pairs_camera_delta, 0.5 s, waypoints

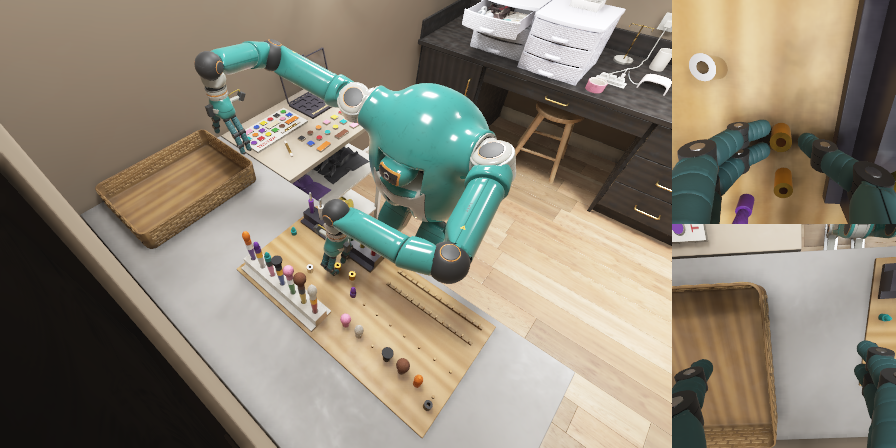R -332 -270 1140, 2 64 77, 74 51 -44, 126, tips 0 -75 146, 12 74 147, -12 74 147. L 7 123 1103, 3 64 77, 67 -58 46, 24, tips 0 21 146, 12 -20 147, -12 -20 147. Base. Camera 955, -2 -64 -76

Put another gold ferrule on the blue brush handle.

R: position x=+0 y=+0 z=+0 index index_x=+0 index_y=+0 index_z=+0 middle middle_x=+0 middle_y=+0 middle_z=+0 | L: position x=+0 y=+3 z=+4 grip=-24 thumb thumb_x=+0 thumb_y=-9 thumb_z=+0 index index_x=+0 index_y=+11 index_z=+0 middle middle_x=+0 middle_y=+10 middle_z=+0
